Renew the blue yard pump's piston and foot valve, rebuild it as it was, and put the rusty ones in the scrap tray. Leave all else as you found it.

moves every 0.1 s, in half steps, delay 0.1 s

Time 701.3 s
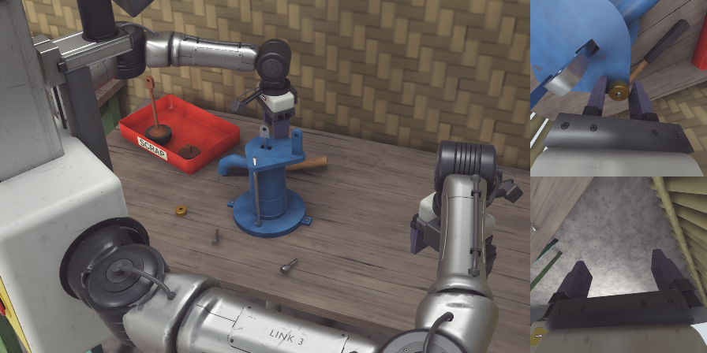C539 R558684426500600500562500421094e532651350 L495720573500600500450500586037e414665573

L501502499500382500500e497498500
L501500499500384500500
L500500500500384500500
L500502500500384500500e500498500
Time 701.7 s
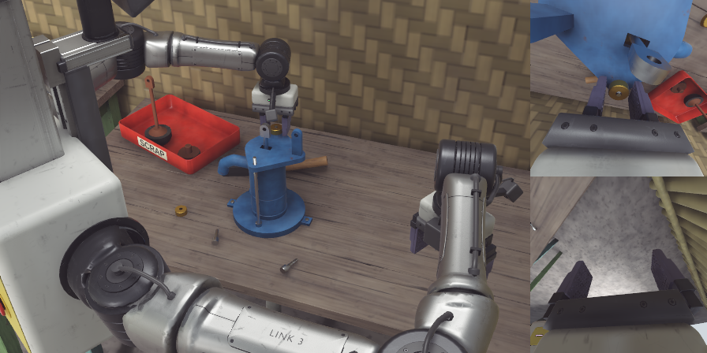C539 R558684426500600500562500421094e532651350 L495719573500600500401500516037e414665573

L500500500500384500500
L500498500500382500500
L500502500499382501500
L500500500500384500500e503498500
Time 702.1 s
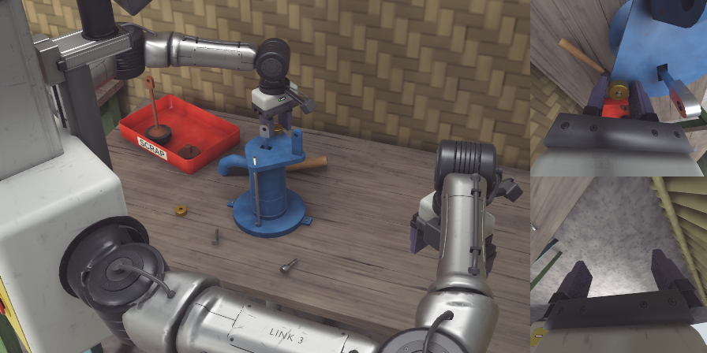C539 R558684426500600500562500421094e532650350 L495719573500600500425500434037e414665573

L500500500500384500500
L501498501500384500500
L500500500500384500500
L500500500500384500500e500498500
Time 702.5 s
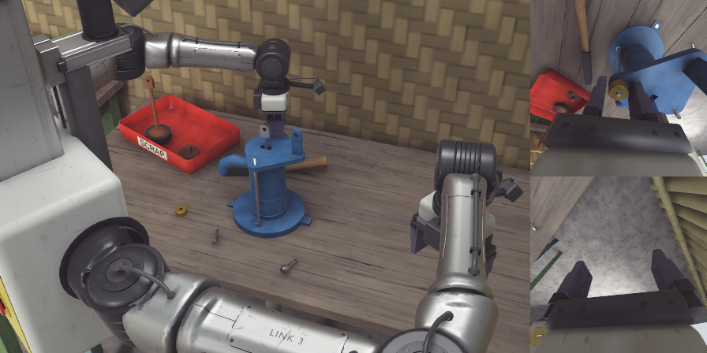C539 R558684426500600500562500421094e532651350 L495720573500600500504500400037e414666573

L499500501500384500500
L501500501500384500500
L500500500500382500500e500498500
L499500499500382500500
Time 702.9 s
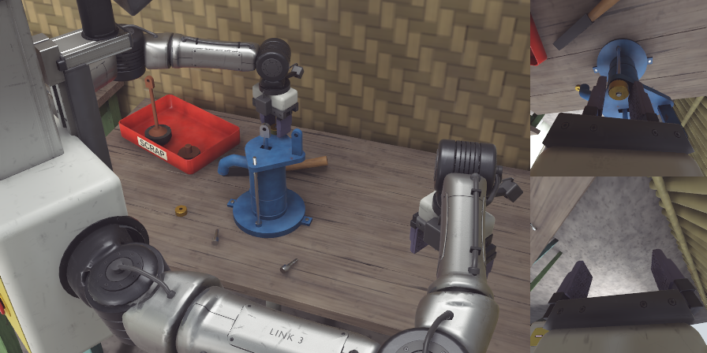C539 R558684426500600500562500421094e532650350 L495719573500600500580500440037e414666573

L499500501500384500500
L499500501500384500500
L500500500500384500500e500498500
L500500497500384500500
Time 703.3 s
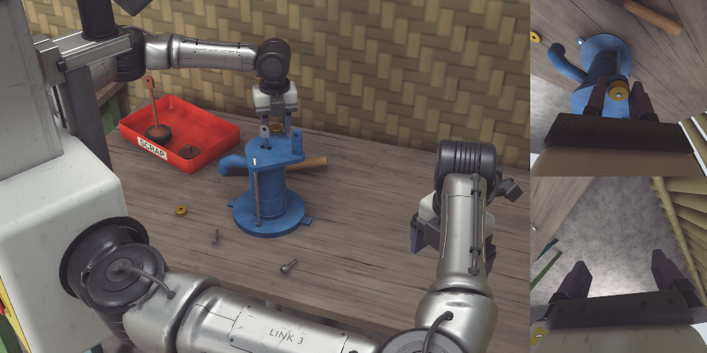C539 R558684426500600500562500421094e532650350 L495719573500600500597500524037e414667573

L500500500500384500500
L500500500500392500482
L499500499500432500500
L499500499500476500500
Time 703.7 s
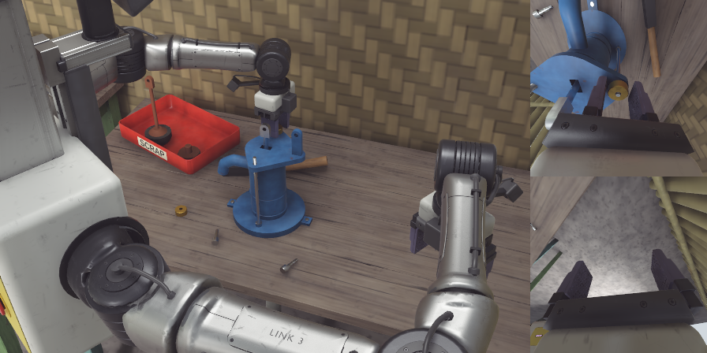C539 R558684426500600500562500421094e532651350 L495719573500600500545500589037e414667573

L500500500
hold
hold
L500500500500550500500e500492500
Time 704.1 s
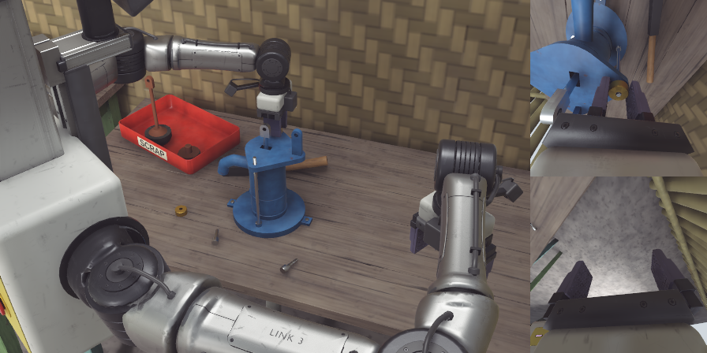C539 R558684426500600500562500421094e532650350 L495719573500600500535500594029e414667573

L500500500500598500500
L500500500500614500500
L500500500500616500500e500498500
L500500500500618500500
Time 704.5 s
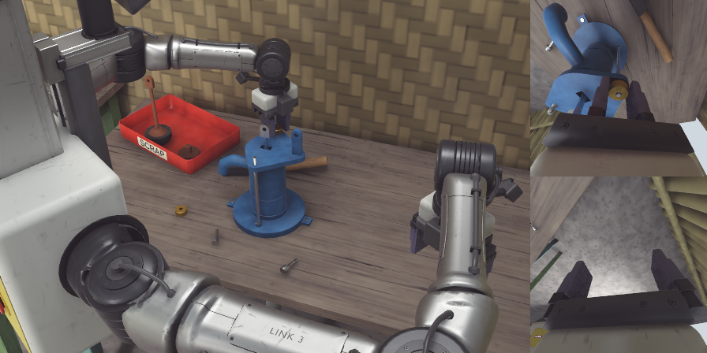C539 R558684426500600500562500421094e532650350 L495719573500600500587500550029e414667573

L500500500500618500500
L500500500500616500500e501492501
L500500500500616500500
L500500500500616500500
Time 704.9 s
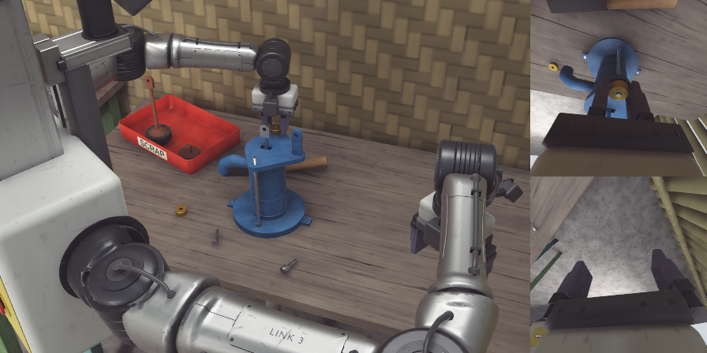C539 R558684426500600500562500421094e532650350 L495720573500600500593500464029e414666573

L500500500500616500500
L500500500500618500500e500492500
L500500500500618500500
L500500500500616500500
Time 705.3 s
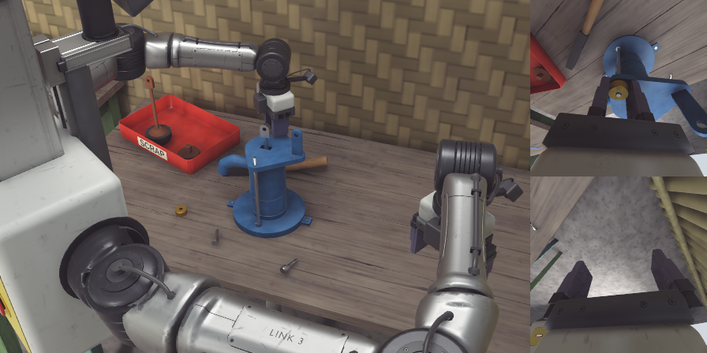C539 R558684426500600500562500421094e532651350 L495720573500600500531500405029e414665573

L500500500500616500500
L500500500500616500500e500494500
L500500500500618500500
L500500500500616500500
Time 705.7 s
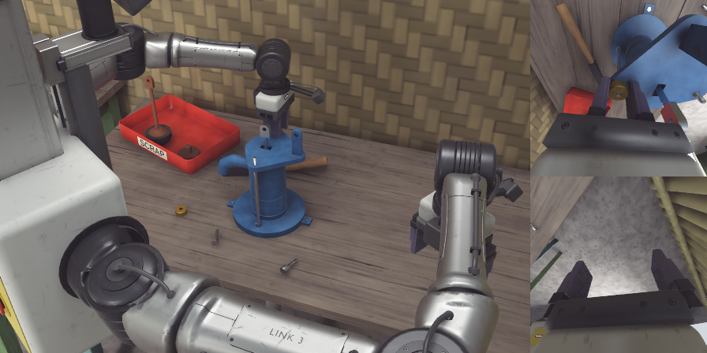C539 R558684426500600500562500421094e532650350 L495720573500600500446500416029e414665573

L500500500500616500500
L500500500500616500500e500496500
L499500501500618500500
L499500501500618500500
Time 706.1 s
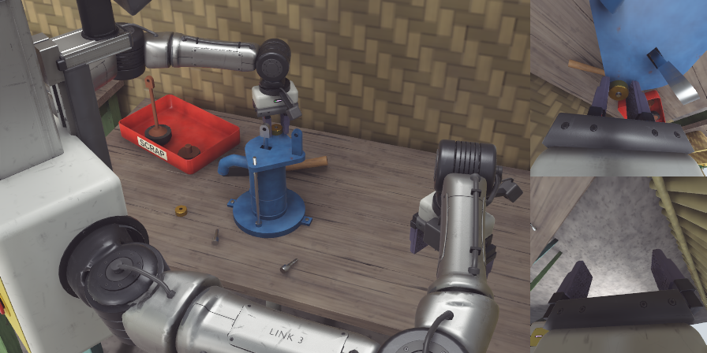C539 R558684426500600500562500421094e532650350 L495720572500600500401500489029e414665573

L499500501500616500500e500498500
L500500500500616500500
L500500500500616500500
L500500500500616500500e500498500
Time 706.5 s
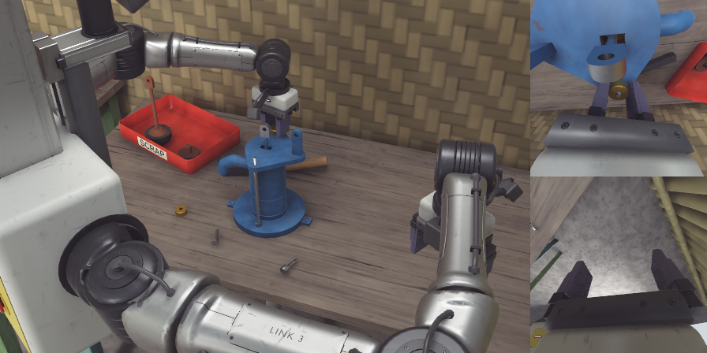C539 R558684426500600500562500421094e532650350 L495720573500600500428500570029e414665573

L500500500500610500510
L500500500500568500508
L500500500500524500500
hold
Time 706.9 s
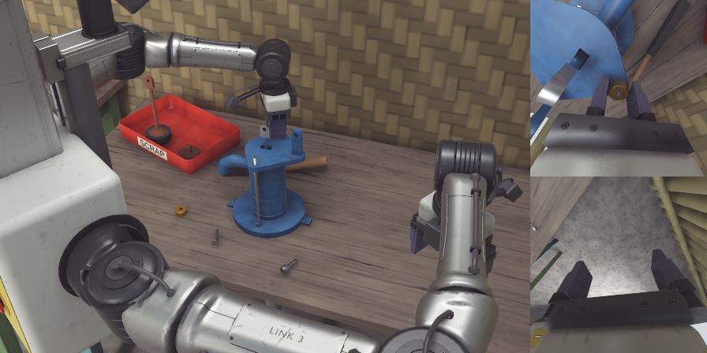C539 R558684426500600500562500421094e532650350 L495720573500600500484500599036e414665573

L500500500500492500500
L500500500500450500500
L500500500500406500500e503496500
L500500500500388500500
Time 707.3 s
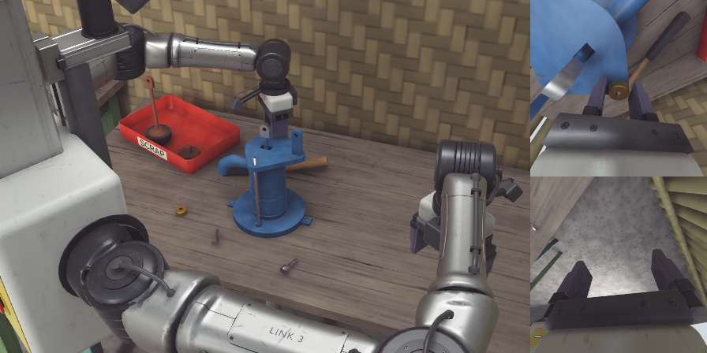C539 R558684426500600500562500421094e532650350 L495720573500600500459500591037e414665573

L500500500500386500500
L500502500500386500500e500502500
L500500500500384500500
L501498499500384500500
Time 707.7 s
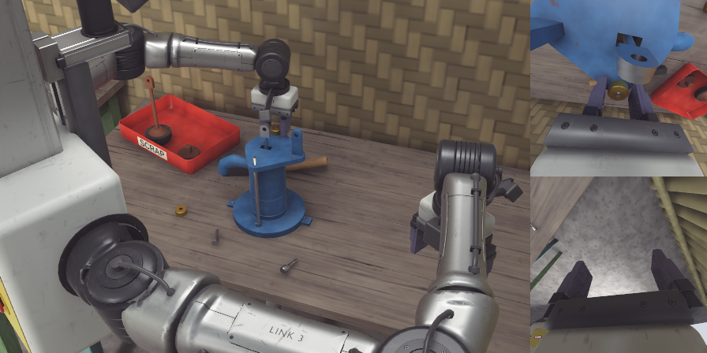C539 R558684426500600500562500421094e532650350 L495720573500600500404500528037e414665573

L500500500500384500500e503500500
L500502500500384500500
L501500501500386500500e503500500
L500500500499384501500
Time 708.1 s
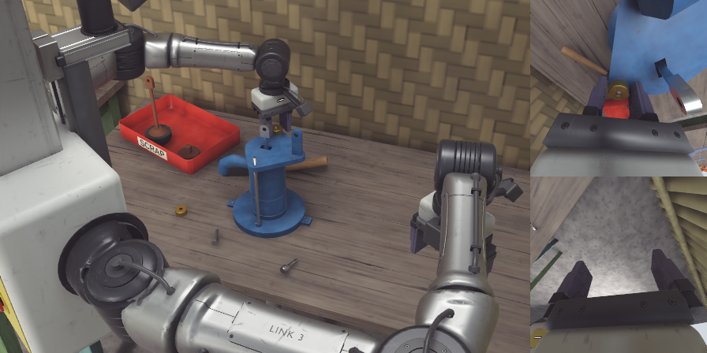C539 R558684426500600500562500421094e532649350 L495720573500600500417500444037e414665573

L500500500500384500500e503500500
L501500501500386500500
L500500500500394500482
L500500500500432500500e503498500
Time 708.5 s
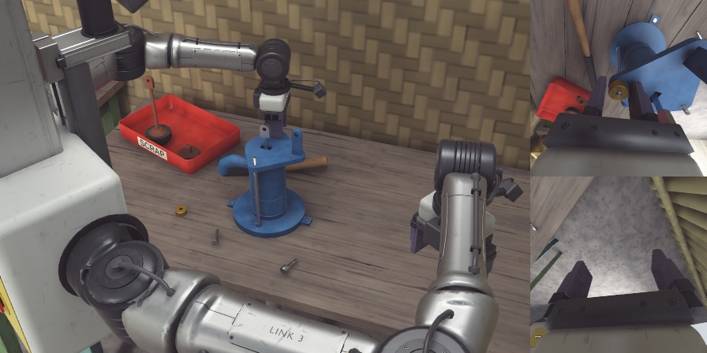C539 R558684426500600500562500421094e532650350 L495720573500600500489500401037e414666573

hold
hold
hold
L500500500500500500500
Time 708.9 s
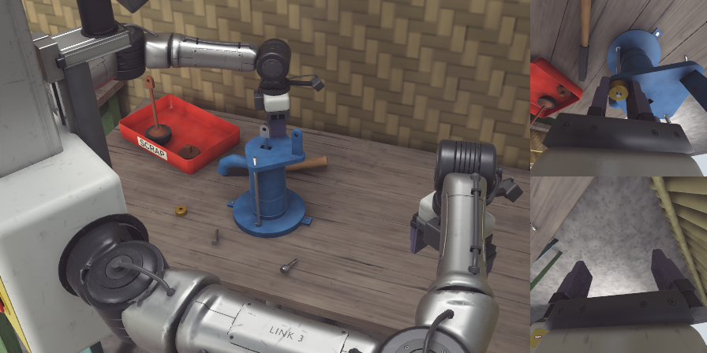C539 R558684426500600500562500421094e532650350 L495720573500600500509500400029e414665573

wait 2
L500500500500548500500
L499500499500598500500
L499500499500616500500e499494501
L500500500500616500500
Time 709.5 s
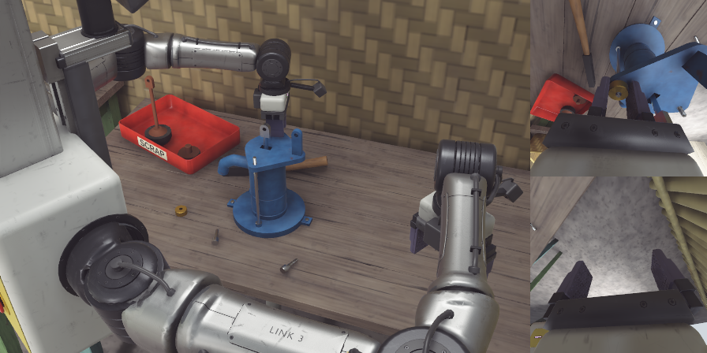C539 R558684426500600500562500421094e532650350 L495720573500600500474500403029e414666573

L499500501500616500500
L499500501500616500500
L499500501500616500500e500496500
L499500501500616500500
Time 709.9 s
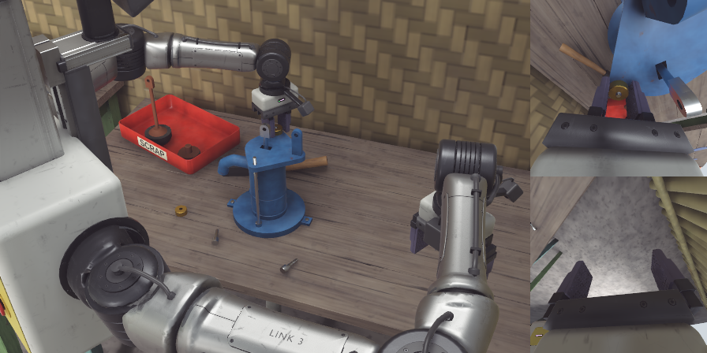C539 R558684426500600500562500421094e532651350 L495720572500600500409500459029e414666573

L499500501500614500500
L499500501500614500500e500498500
L499500501500616500500
L499500501500608500500
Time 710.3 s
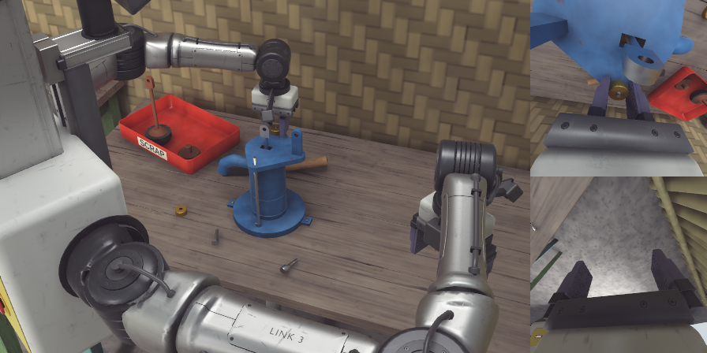C539 R558684426500600500562500421094e532650350 L495720572500600500410500544029e414665573

L500500500500568500500
L500500500500524500500
hold
hold
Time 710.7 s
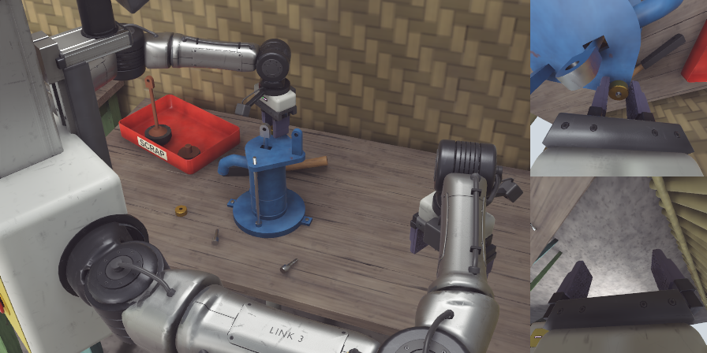C539 R558684426500600500562500421094e532650350 L495720573500600500443500582029e414665573

L500500500500500500516
hold
hold
hold
hold
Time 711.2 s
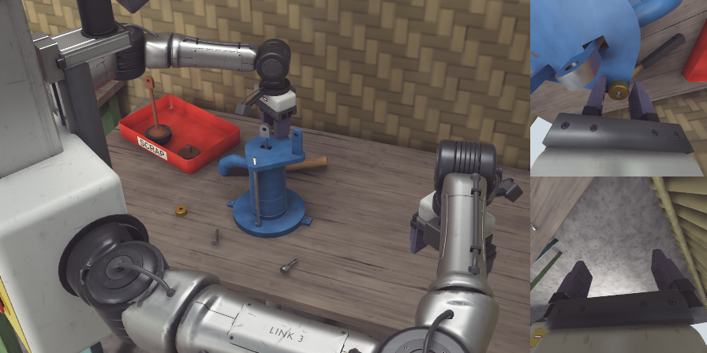C539 R558684426500600500562500421094e532650350 L495720573500600500443500582042e414665573

hold
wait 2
L500488500
L500472500500498500500e501480501
L499448501500486500500e497468503
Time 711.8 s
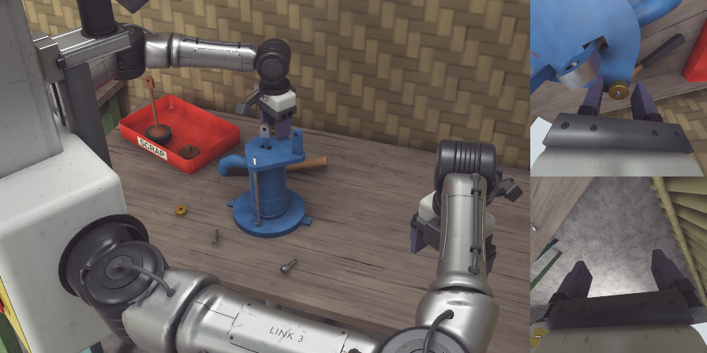C539 R558684426500600500562500421094e532650350 L495719572500600500443500582045e414665573

L493430499500470500514e492466506
L474424496500444500500e475460510
L450430490500420500500e456464517
L420458485500408500500e425480524
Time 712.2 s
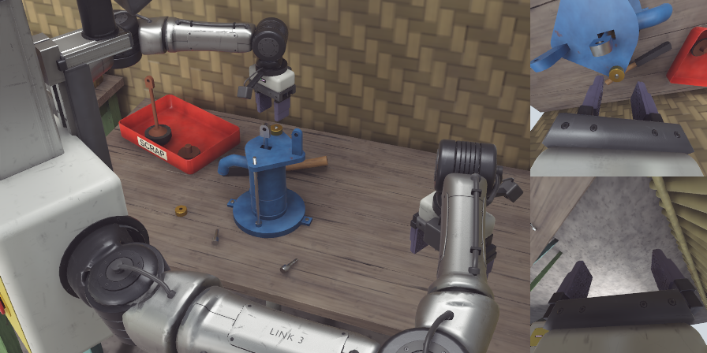C539 R558684426500600500562500421094e532651350 L493705572500600500425500566048e411657575

L397494481500406500500e401498527
L387530477499414501500e398512522
L385548476499422501500e392520516
L391560478499426501500e400528510
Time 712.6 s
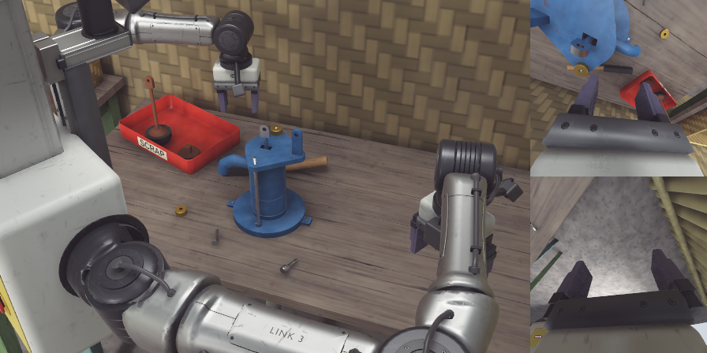C539 R558684426500600500562500421094e532650350 L472702568500600500400500504059e391655580

L397570481499428501500e404524503
L407586481499426501500
L417594482500424500500
L431602487500424500500
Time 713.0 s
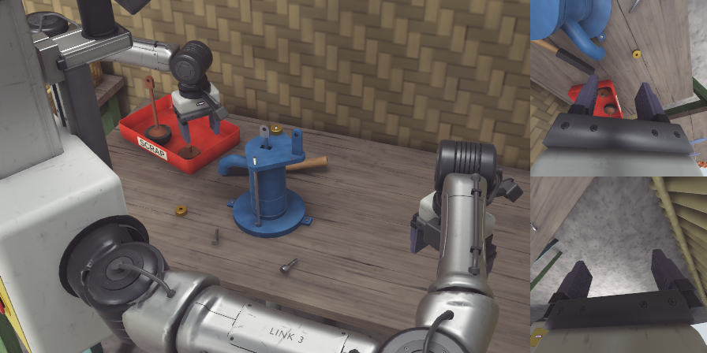C539 R558684426500600500562500421094e532650350 L450717564500600500413500450059e370661580

L446610489500424500500
L461614492500426500500
L474612496500430500500
L486600498500442500500e508534497
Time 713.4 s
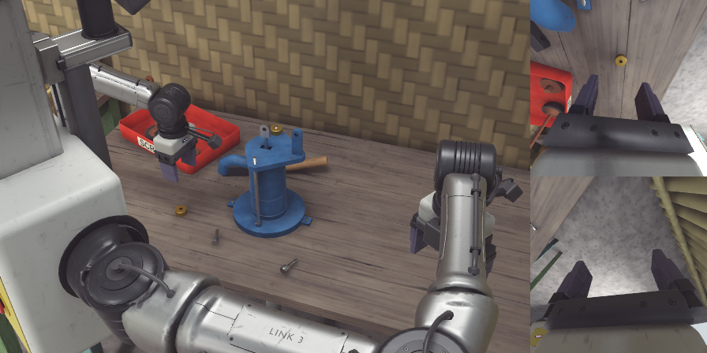C539 R558684426500600500562500421094e532650350 L437741561500600500454500411059e361671578

L494580498500456500500
L499554499500476500500
L499534501500492500500
L500516503
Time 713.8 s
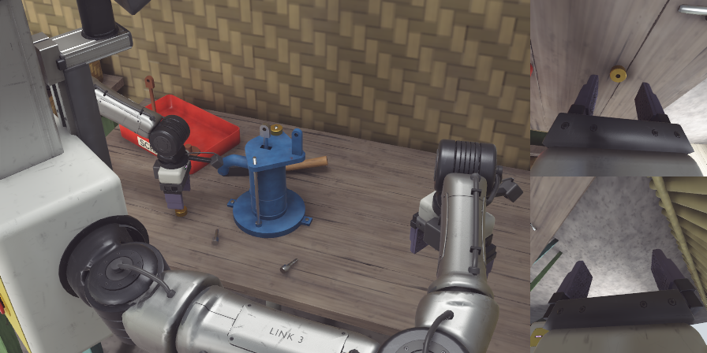C539 R558684426500600500562500421094e532650350 L435759560500600500487500401059e364678578

L500504500500500500500
hold
hold
L500508500500500500487
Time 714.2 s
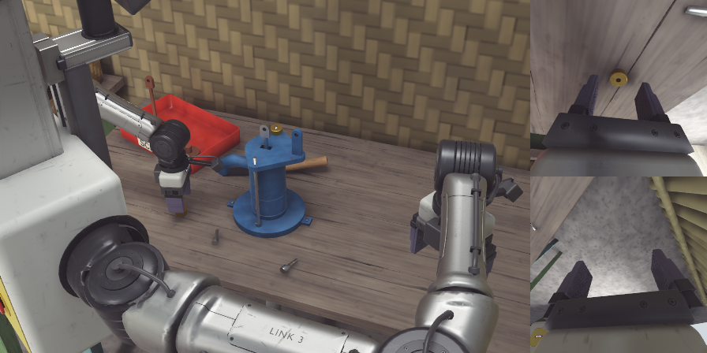C539 R558684426500600500562500421094e532650350 L435761561500600500487500401059e364679578

L500516500
L500526500
L500532500
L500530500
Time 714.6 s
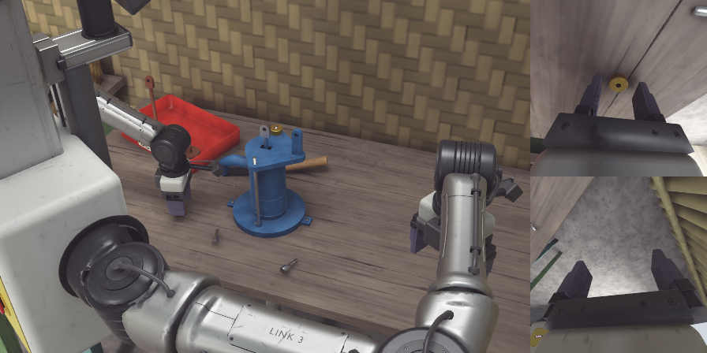C539 R558684426500600500562500421094e532650350 L435766561500600500487500401046e365680577

L500520500
L500510500
L500502500
hold
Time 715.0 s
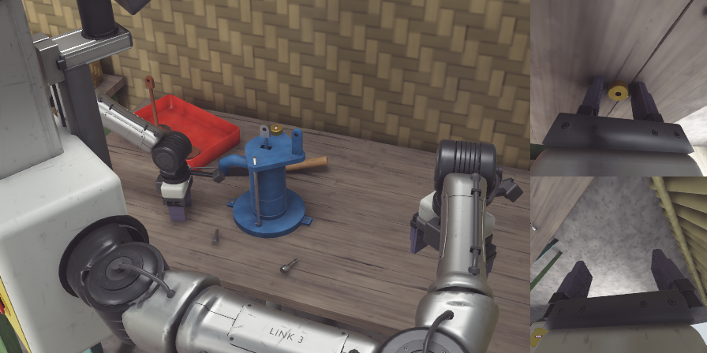C539 R558684426500600500562500421094e532650350 L435770561500600500487500401046e366683577

L500500500500500500473
L500500500
hold
hold
hold
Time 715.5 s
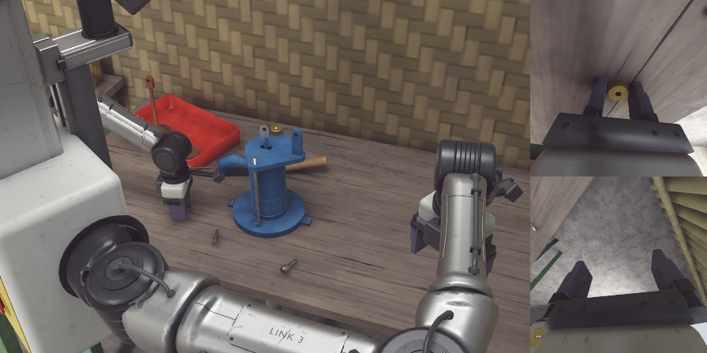C539 R558684426500600500562500421094e532650350 L435769561500600500487500401032e366683577

hold
hold
hold
L500488500
L500474500500496500500
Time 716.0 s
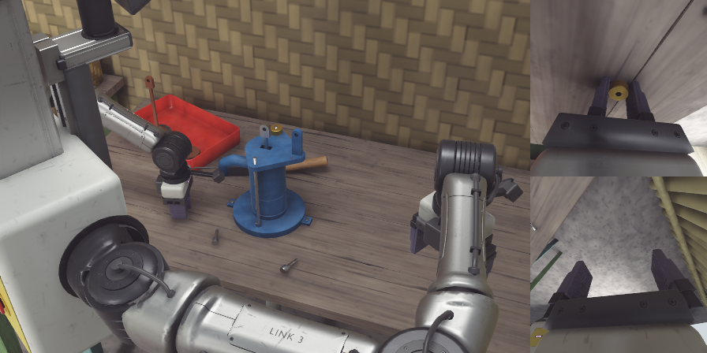C539 R558684426500600500562500421094e532650350 L435769560500600500487500401029e366683577

L501456501500480500500
L504440501500462500500
L511422497500440500500
L521410492500424500500e500470506
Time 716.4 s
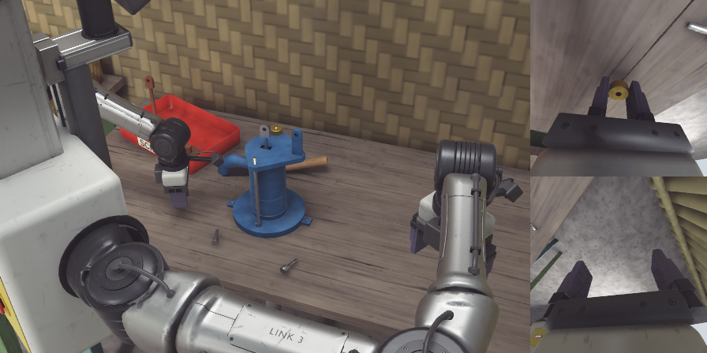C539 R558684426500600500562500421094e532650350 L436758560500600500508500400029e363679577

L538404488500414500500e519468509
L550402483500408500500
L561408477500406500500
L569412473500404500500
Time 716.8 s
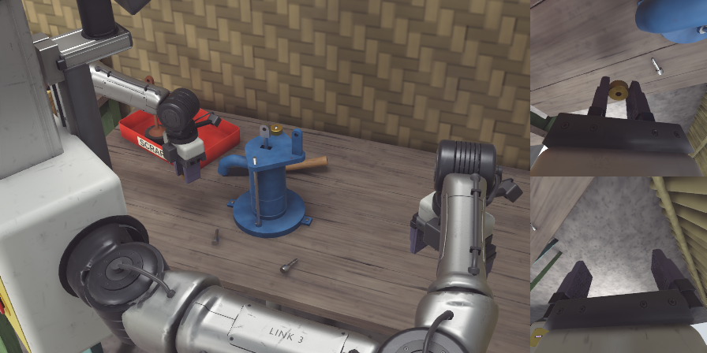C539 R558684426500600500562500421094e532650350 L445737557500600501568500427029e367673579

L580418470500404500500
L586424469500408500500e591482500
L589430469500408500500e595476496
L589434466499406499500
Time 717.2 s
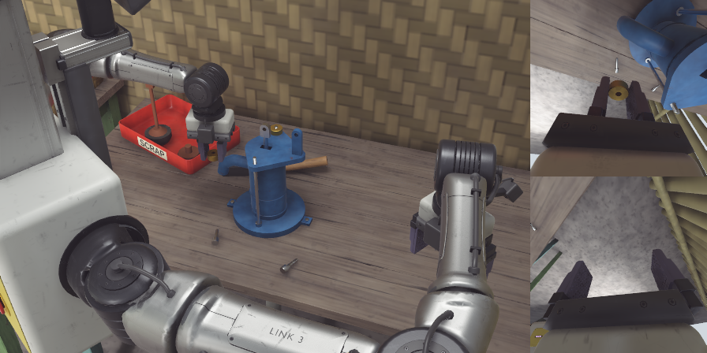C539 R558684426500600500562500421094e532650350 L462719551499600501599501490029e384670580

L583446467500406500500
L573460472500410500500
L555486480501422499500
L535510488501438499500
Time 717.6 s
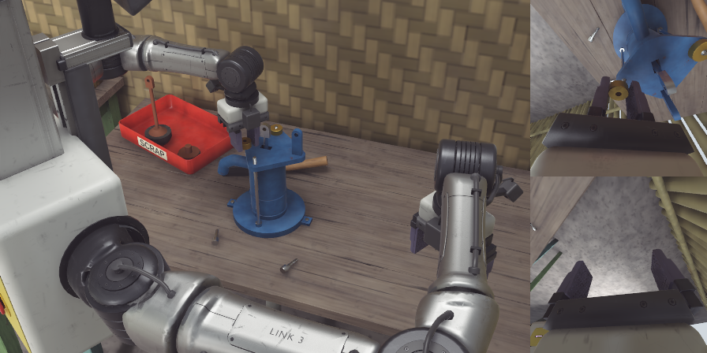C539 R558684426500600500562500421094e532650350 L480709544499600500583501555029e403667577

L515524495500464500500
L504526498500488500500e505508497
L500516500e500498500
Le496500502
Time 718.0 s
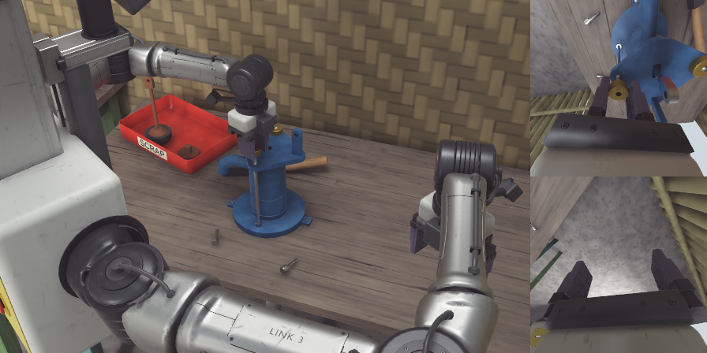C539 R558684426500600500562500421094e532650350 L483713543499600500569500572029e408669575

hold
hold
L500506500
L500512500
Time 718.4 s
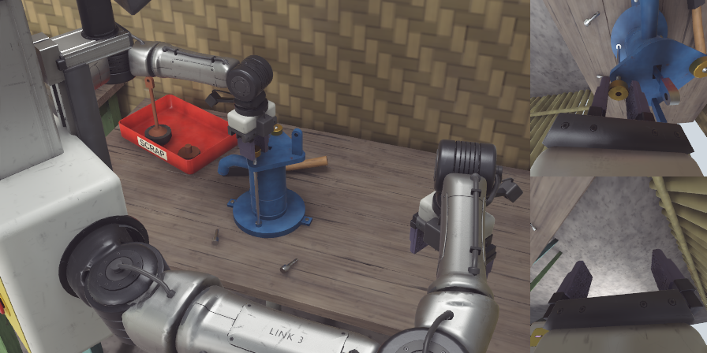C539 R558684426500600500562500421094e532650350 L483714543499600500569500572029e408669575

L500518500499500499500
L500522500
L500520500
L500514500
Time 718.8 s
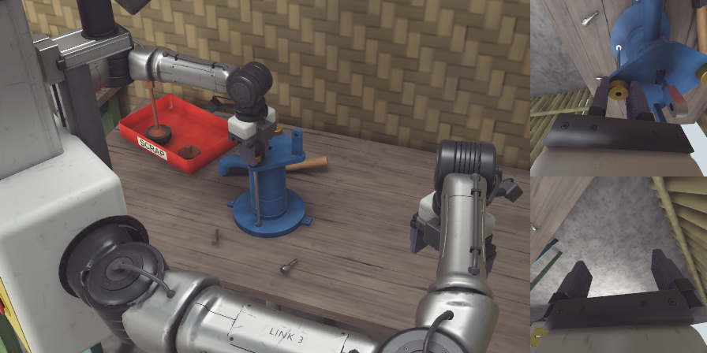C539 R558684426500600500562500421094e532650350 L483718543500600500569500572029e407671575

L500506500
L500504500
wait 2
L500504500500548500500
L500504500501598501500e501488501
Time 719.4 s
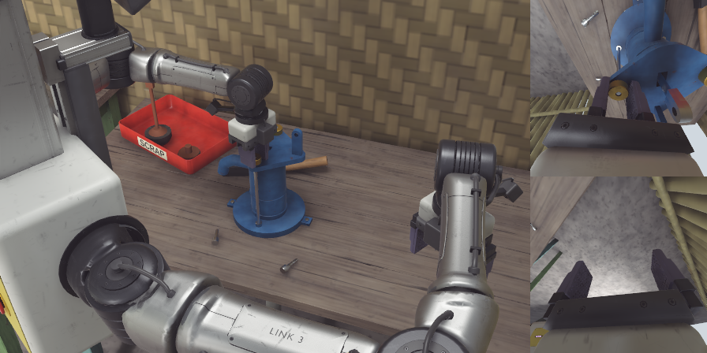C539 R558684426500600500562500421094e532650350 L483719543500600500569500572029e408672575

L500504500501616499500
L500504500500616500500
L500502500500616500500
L500502500500618500500e503492500
